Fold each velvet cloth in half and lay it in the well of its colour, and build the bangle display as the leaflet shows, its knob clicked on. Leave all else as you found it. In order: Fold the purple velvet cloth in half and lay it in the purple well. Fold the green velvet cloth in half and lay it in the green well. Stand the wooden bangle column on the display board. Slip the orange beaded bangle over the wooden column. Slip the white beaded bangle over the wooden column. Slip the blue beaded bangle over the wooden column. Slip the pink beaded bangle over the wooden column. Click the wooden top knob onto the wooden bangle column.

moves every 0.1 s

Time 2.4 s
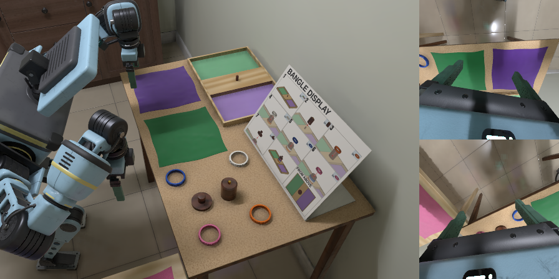C547 R438717411500600500494500600110e394698359 L435706517500600500494500600110e408687580

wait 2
R500501500 L500501500
Re498497499 Le500498501
Re497494498 Le499496502
Re497493498 Le499495503
Re497494498 Le499495503
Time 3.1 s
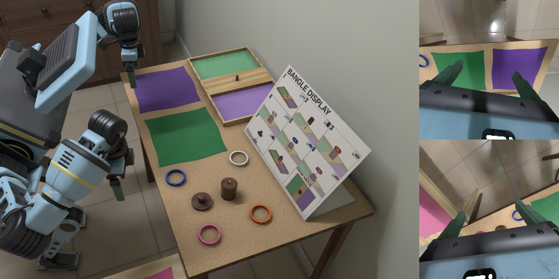C547 R438717411500600500494500600110e393696358 L435706517500600501494499600110e408686581

R501501500e497492498 Le498494503
Re496491498 L500501500e498493503
Re496490498 L500501500e498491503
Re495489497 Le497491504
R500501500e495488497 Le497490504
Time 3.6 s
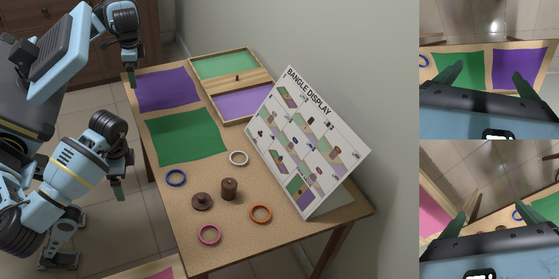C547 R438717411500600500494500600110e391691357 L435706517500600500494500600110e406682583

Re495487497 Le497490504
Re495486497 Le497489504
Re495485498 Le497488504
Re495485498 Le497488503
Re496487498 Le498490503
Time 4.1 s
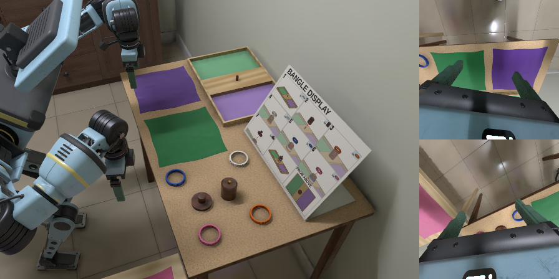C547 R438717411500600500494500600110e389683356 L435706517500600500494500600110e405675584

Re496487498 Le498490503
R500500500e496486498 Le498489503
Re496485498 L499501500e497488503
Re497485499 Le497488502
Re497488499 Le498490502
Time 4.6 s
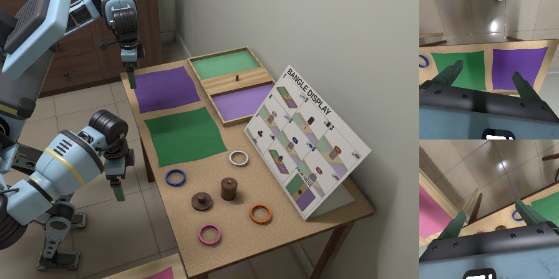C547 R438717411500600500494500600110e387675355 L435706517500600500494500600110e404669586

Re498489499 L500500500e499492501
Re498487499 Le499490501
Re498485499 Le498488501
Re498485499 Le498488501
Re498485500 Le498487502
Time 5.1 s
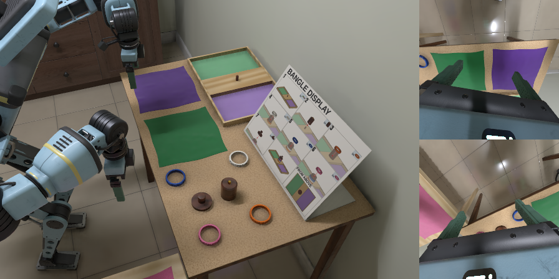C547 R438717411500600500494500600110e386668355 L435706517500600500494500600110e403664586

Re498485500 L500500500e498487502
R499500500e499486500 Le498489501
Re499488500 Le499491500
Re499490500 L500500500e499493500
Re500491501 Le499493500
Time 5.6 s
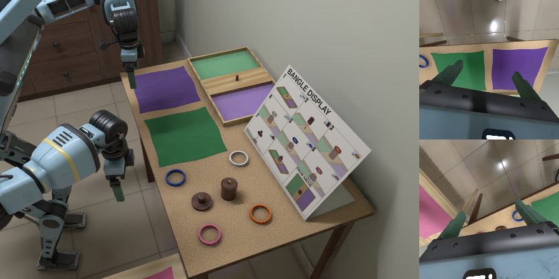C547 R438717411500600500494500600110e385661355 L435706517500600500494500600110e402658587

R500499500 L499499500
R500498500e500493501 Le499494500
Re500493501 Le499495500
Re500495500 Le500496500
L500500500
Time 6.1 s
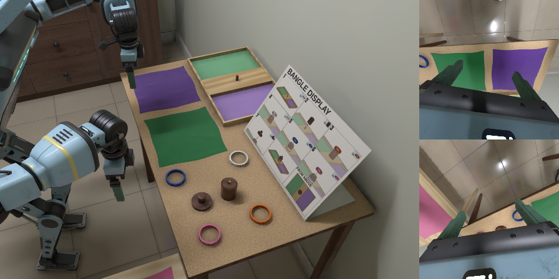C547 R438717411500600500494500600110e385658355 L435706517500600500494500600110e402656587

hold
hold
hold
hold
hold
R499500505500500500460 L501501500500500500460
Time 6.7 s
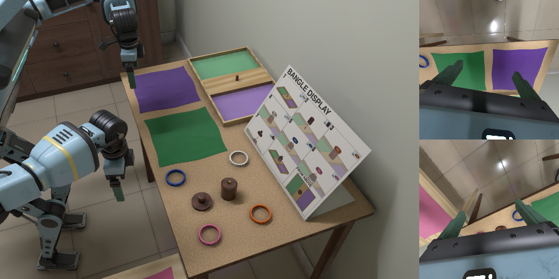C547 R438717411500600500494500600110e385658355 L435706517500600500494500600110e402656587

R497501511500500500460 L503502499500500500460
R494502523500500500460 L506505498500500500460
R492503533500500500460 L509508497
R490505541500500500463e521493520 L511510496500501500500
R489506547 L513511495500501500460
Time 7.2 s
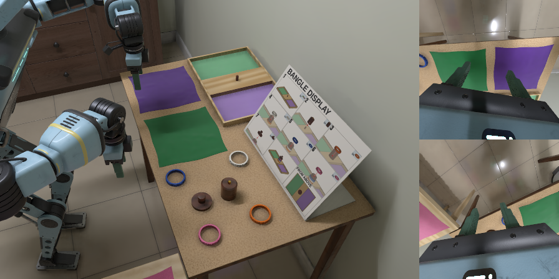C547 R434719427500600500494500600041e392657361 L439710515500600500494500600073e403658585

R488505549 L513511495500500500460
R488505549500501500500 L513511495
R488506548 L513512495500501499500
R488506549e524496535 L513512495
R487506549 L513512495
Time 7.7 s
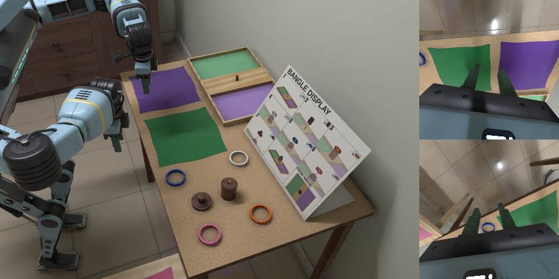C547 R428722453500600499495501600040e406656378 L446716512500600500495500600040e406661579

R487506549 L513512496500500500500
R488506548 L513512495
R488506549e517499545 L513511495
R488506549 L512512495500501500500
R487506548 L512512496
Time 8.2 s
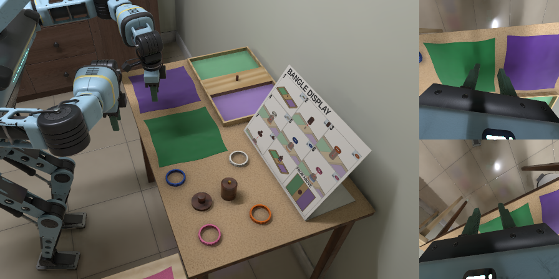C547 R421726480500600499495501600040e417656402 L453723510500600500496500600040e408665574

R488505548501501499500 L513511495
R488506547 L513511495
R489505544e502502545 L512511495
R491505538500500500500 L510509497
R494503527 L507506497
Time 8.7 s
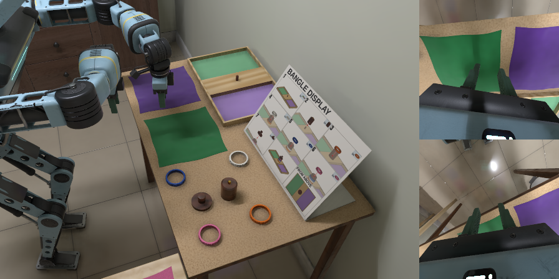C547 R416729503500600499496501600040e419658426 L459728507500600500496500600040e410667567

R495503515 L504506498500501500500
R498500507
hold
hold
hold
B503501505
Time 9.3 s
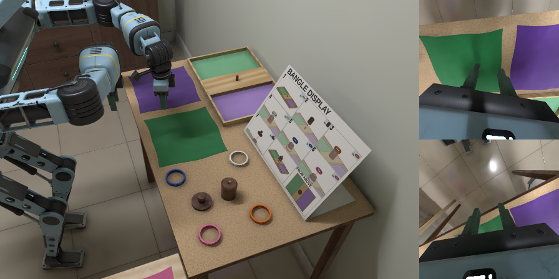C547 R415729505500600500496500600040e419659430 L460729507500600500497500600040e410669566

B513505518
B526510535
B538514551
B545517561
B547519564
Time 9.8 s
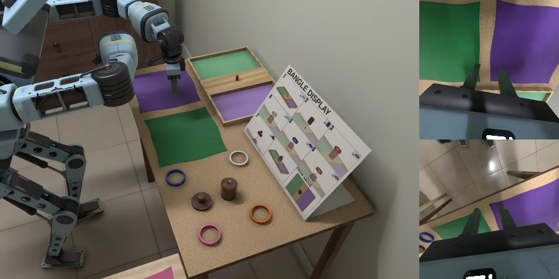C547 R425729526500600500482500598040e440659452 L470729534500600501483500599040e412668586

B543518559
B535514549
B524509534
B511504516
hold
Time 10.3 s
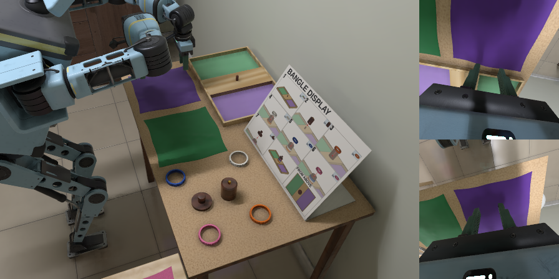C547 R433729551500600499467501594040e459659480 L476729566500600500468500595040e410669608

hold
hold
hold
hold
hold
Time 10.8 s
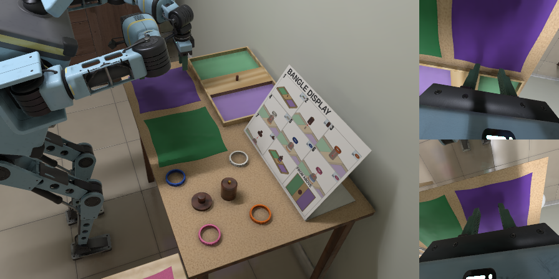C547 R433729550500600500467500595040e459659479 L475729565500600500468500595040e410668607

hold
R499506501 L500506500
R499514502500501500500 L500513501500501500500
R498525503 L500524502
R498533504500502500500 L500533503500502500500
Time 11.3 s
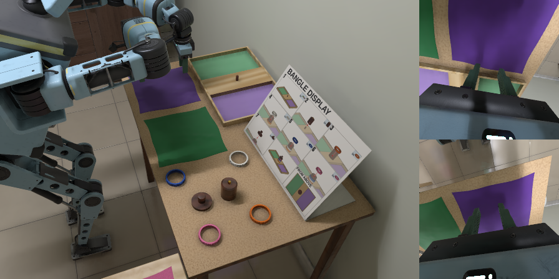C547 R432735551500600500468500595040e458662481 L475734565500600500469500595040e410671607

R497538505500502500500 L499538502
R497537505501502500500e496520509 L499536502500502500500
R498531503501502500500e497515505 L499530502
R499522502 L500522502
R499513501 L500513501
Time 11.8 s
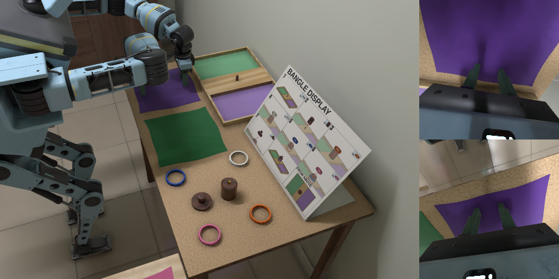C547 R431752553500600500472500596040e457672485 L475751567500600500471500596040e410680605

R499507500 L500507499
R500502500
L500501500
hold
hold
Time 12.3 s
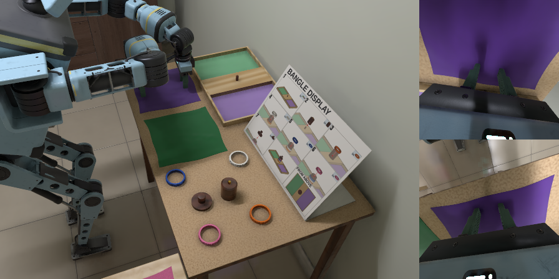C547 R431754553500600500471500596040e456673485 L475753567500600500471500596040e410681605

hold
R500501500 L500500500
R500502500 L500501500
R500503500 L500503500
R500503500 L500504500
R500503500500500500490 L500504500500500500490
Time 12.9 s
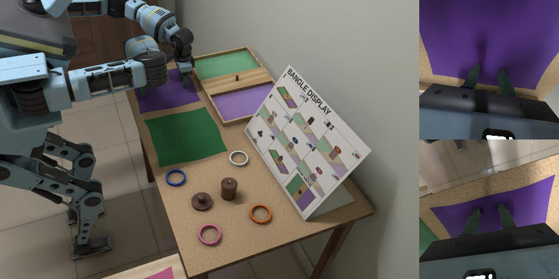C547 R431754553500600500471500596040e456674485 L475753567500600500471500596040e410682605

R500503500500500500490 L500504500500500500490
R500503500500500500490
hold
R500503500500500500493 L500504500500500500493
hold
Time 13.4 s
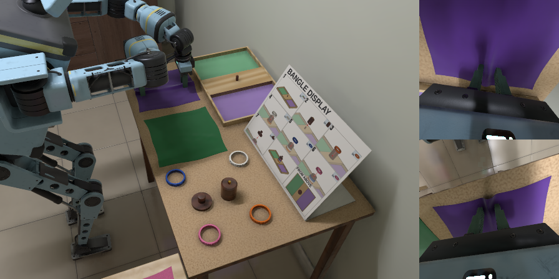C547 R431754553500600500472500596024e456674485 L475753566501600500471500596025e410682605

L499503501
hold
R500503500500500500492 L500504500500500501492
hold
hold
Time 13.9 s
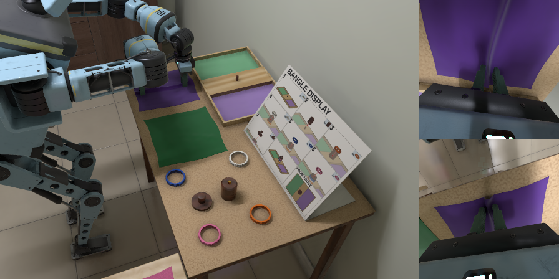C547 R431754553500600500471500596017e456674485 L475753566500600500471500596017e410682605

hold
R500503500500500500492 L500503501500500500493
hold
hold
L500504501
R500503500500500500497 L500504501500500500496
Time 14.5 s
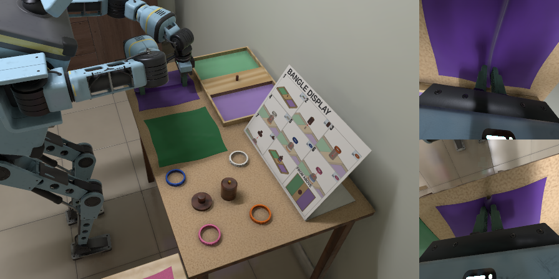C547 R431754553500600501471500596004e456674485 L475753566500600500471500596005e410682605

R500503500500500501497
R501503500499500501503 L499503501500500500503
L499504501
R501503500500500499495 L500504501500500501495
hold
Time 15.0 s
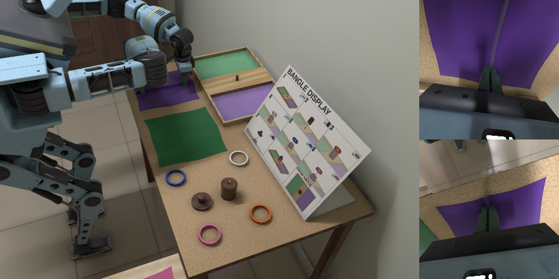C547 R431754553500600500471500596002e456674485 L475753566500600500472500596002e410682605

hold
L499504501
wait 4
R500499500 L499499501
R500493500 L499493501
R501482500 L500482501
R500472499 L501472500
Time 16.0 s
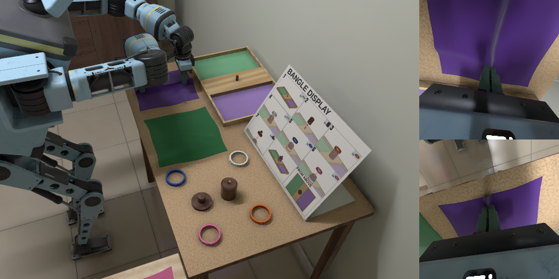C547 R431750554501600500471500596002e457672484 L475750567500600500472500596002e410680606

R499464499 L501464500
R500460500e501476498 L500460500
R500459500e501474496 L501459499
R501461497499500501500 L502461497499500500500
R506466490496500500500 L506466491497500499500
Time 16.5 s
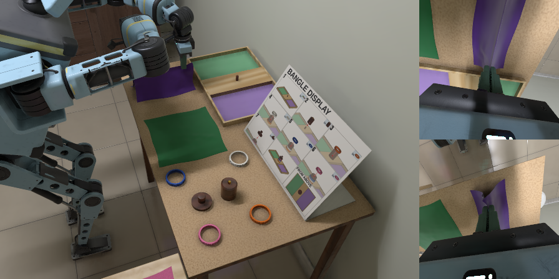C547 R431730553500600500471500596002e458660482 L476729566500600499472501596002e410669608

R510472483494499499500 L510472484495499498500
R514479474492499498500 L514479476493498498500
R519484467491499497500 L518485471491498497500
R521487464489498497500e504485480 L520487467490498496500
R521487463489498497500e503485482 L521488467489498496500
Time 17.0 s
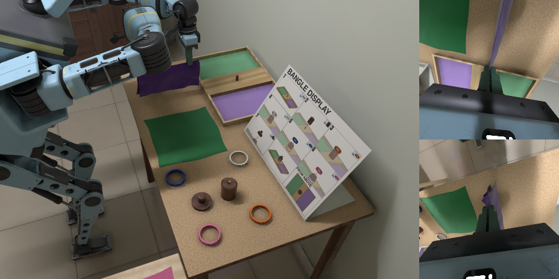C547 R439718538505599486469515594002e460652473 L483718553505599486469515594002e414667600

R521487463489498496500e502484482 L521488467489498496500
R521487463489498496500 L520489467489498496500
R520487466489498497500 L518489470490498496500
R517490471491499497500 L516491474492498497500
R511493480494499498500 L512493482494499497500
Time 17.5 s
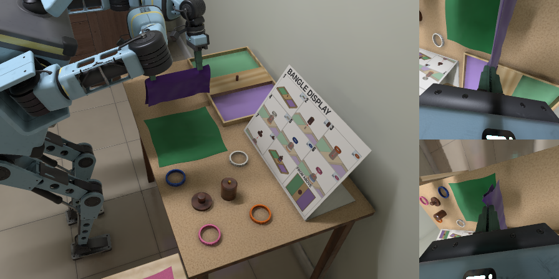C547 R450712520511594468468534588002e461645464 L493712536511594468468534588002e418667589

R507496488496499498500 L507495489496499498500
R503498495 L503498496
R501499499499500500500
hold
hold
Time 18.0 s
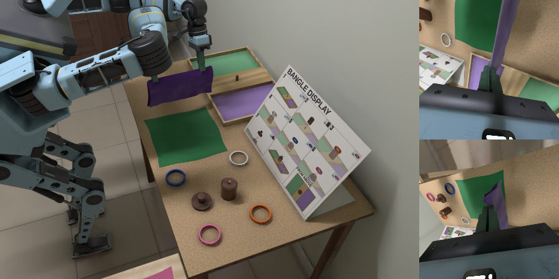C547 R452711517513593465468537587002e461645462 L495711533513593465468537587002e418667587

hold
hold
hold
hold
B503498500
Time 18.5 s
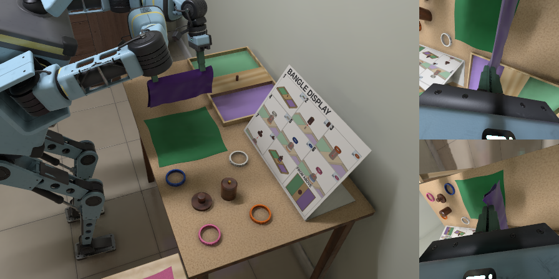C547 R452711517513593465467537587002e461645462 L495711533513593465468537587002e418667587

B512495499
B523490499
L503502500500500500500 B534486499
B543482499
B551478498
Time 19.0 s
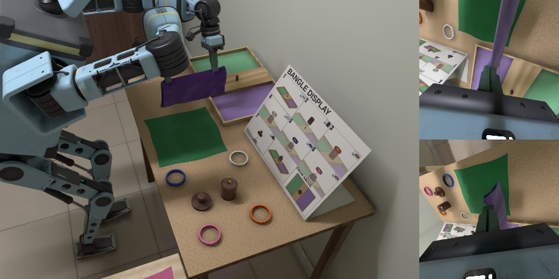C547 R467711516513593465468537587002e476645461 L509710532513593465468537587002e433667587

B556476498
L502501499 B559475498
B561474498
B560474498
B557476498
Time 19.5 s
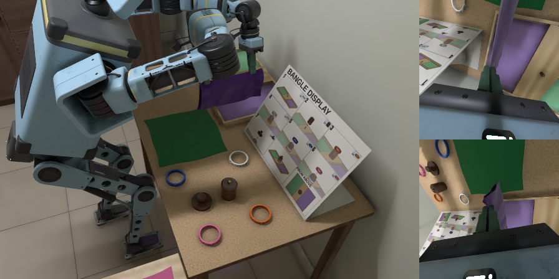C547 R501711513513593465468537587002e510645458 L544711529513593465469537587002e469667584

B552478498
B545481499
B536485499
B526489499
B516493499
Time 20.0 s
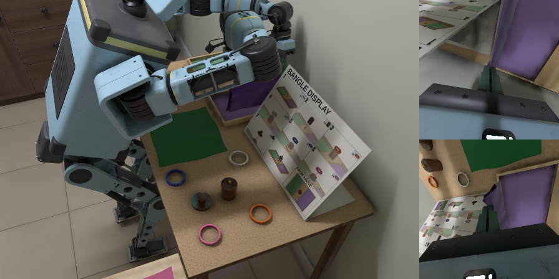C547 R526711511512593465469537587002e534645456 L569711527512593465469537587002e493667582

L498499500
hold
hold
hold
hold
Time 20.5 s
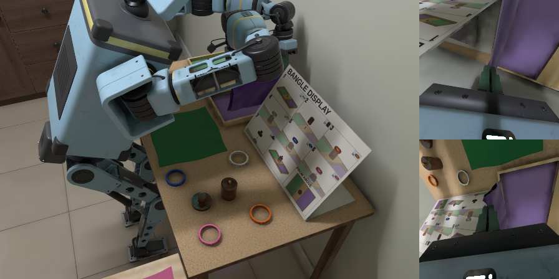C547 R527710511513593465469537587002e535645456 L570710527513593465469537587002e495667582

hold
hold
hold
hold
hold
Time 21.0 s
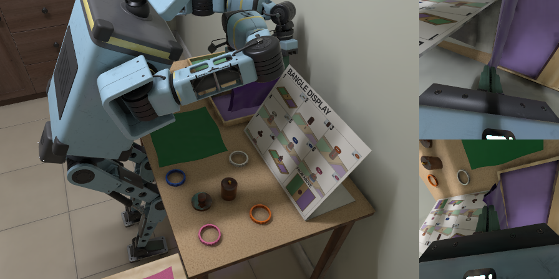C547 R527711511512593465469537587002e535645456 L570711527512593465469537587002e495667582

hold
hold
hold
hold
hold
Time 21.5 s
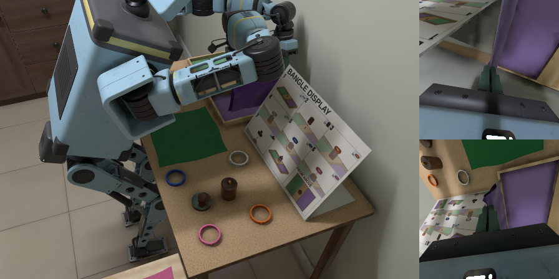C547 R527711511512593465469537587002e535645456 L570711527512593465469537587002e495667582

hold
hold
hold
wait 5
R500505500 L500505500
R499511501 L499511500
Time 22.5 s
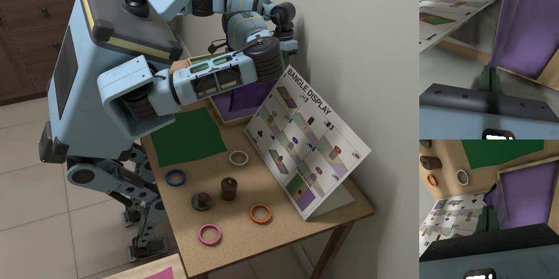C547 R527712511512593465469537587002e536645456 L570712527512593465469537587002e495668582

R498520501 L499520500
R498526502 L499526501
R497530504 L498530502
R496530507 L497529505
R494526512 L495526510
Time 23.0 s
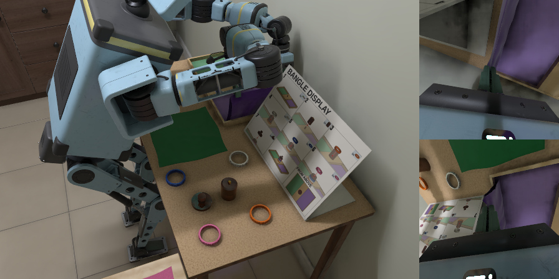C547 R526726514512593465469537587002e537653460 L569726528512593465469537587002e494675584

R493522516 L493523516
R493520519 L492521519
R493520520 L492519520
R492519521 L492519520
R492519520 L493519520
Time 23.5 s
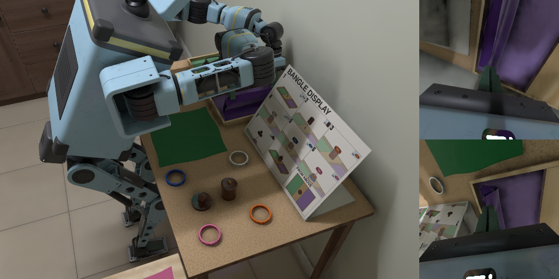C547 R522737524512593465469537587002e534661471 L565737539513593465469538587002e490681593

R493518520500499499500 L492518520
R493517520 L492517520
R493515519e491510522 L493515519
R493514519e491509520 L493515519
R494513518e491509517 L493514518
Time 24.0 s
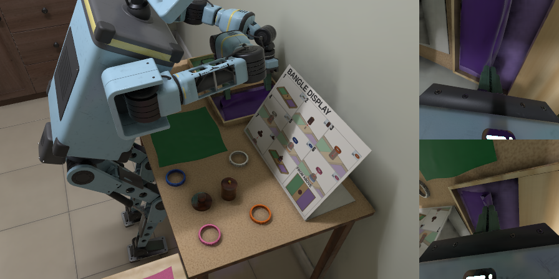C547 R518746535513593464469538587002e530668483 L562746549513593465469538587002e486687601

R494512517 L494511517
R495510512 L495510513
R497507508 L497507508
R499503504 L499503503
L499501501
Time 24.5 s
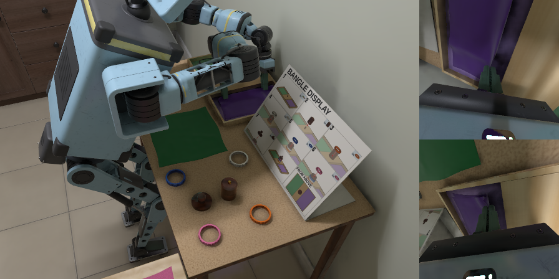C547 R516749540513593465469538587002e526672489 L560749554512593464469538587002e483689605

hold
hold
R500500500500500500514 L501500500500500500514
R500500500500500500512 L501500500500500500512
hold
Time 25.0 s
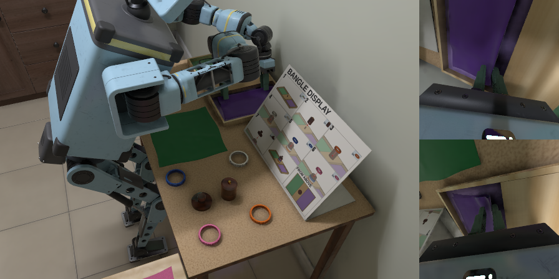C547 R516749539513593465469537587014e526672488 L560749554512593465469538587014e483689605

hold
R500499500 L499499500
R500496501 L499496501
R499492503 L499492503
R498486505 L499486505
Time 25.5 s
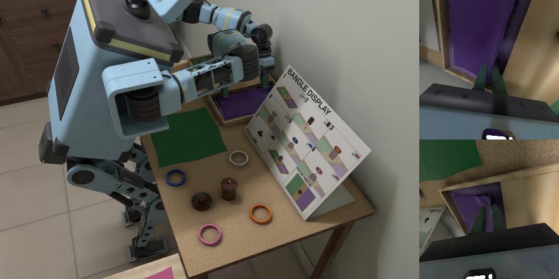C547 R516747540513593465469538587014e526671489 L560747555513593465469538587014e482688606

R497479507501500501500 L498479507501500500500
R497472507504500502500 L497472507504500501500
R497468504507500502500e507480488 L497468504507500503500
R494470494509501503500e512479478 L494469493509500504500
R489475483511501504526 L490474482511501504526
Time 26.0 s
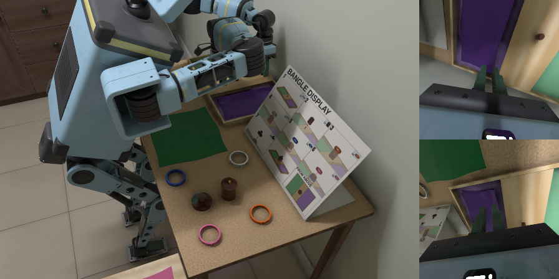C547 R513732541509596475468526591014e529662484 L557732555509596475468527591014e484679607

R484483471512501505500 L484483470512501505500
R480490463512501505500 L479489461512501505500
R478494460512502505500 L478493458512502505500
R479494462511502505500 L480494461511502504500
R484496471508501504500 L484495470508501503500
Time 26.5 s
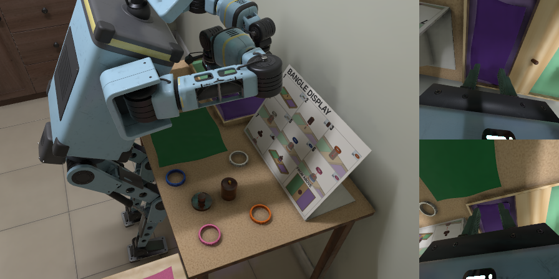C547 R503727522501600497469503595040e538660458 L546727535501600496469504595040e491671595

R490498482505501502500 L489497481505500502500
R495499492 L495499492503500501500
R498500498500500501500
hold
hold
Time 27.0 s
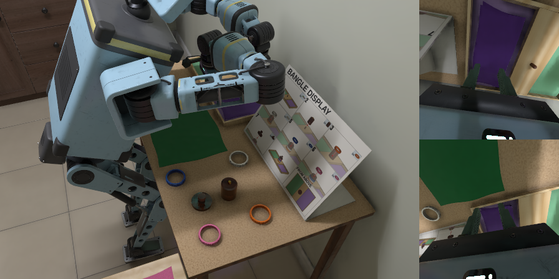C547 R501727518500600500470500595040e539660452 L544727532500600500469500595040e493669590

B499500500
B493498500
R500500500 B481494500
B468490500
B456486500
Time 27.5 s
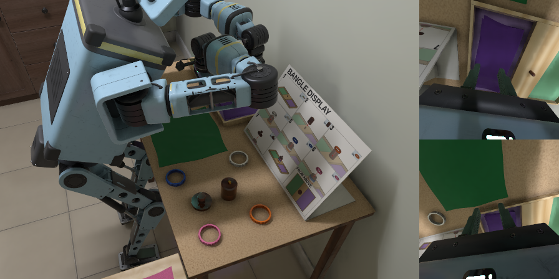C547 R494727513499600500469500595040e533660447 L537727527500600500469500595040e487670586

B448483500
B442481500
B441481500
B442482501
B447483501
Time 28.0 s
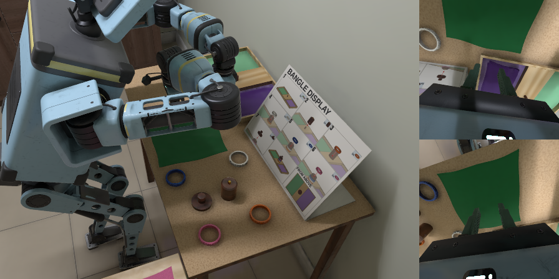C547 R467726493500600500469500595040e508660428 L510726507500600500469500595040e461670567

L501500501 B455485500
B466489500
B478493500
hold
hold
